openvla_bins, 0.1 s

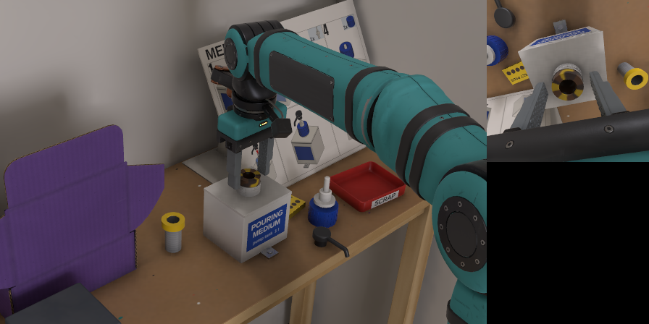R 9 19 1271, -5 84 54, -73 34 -59, 56. Camera 1639, 5 -84 -54

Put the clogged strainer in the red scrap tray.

128 128 128 128 128 128 70
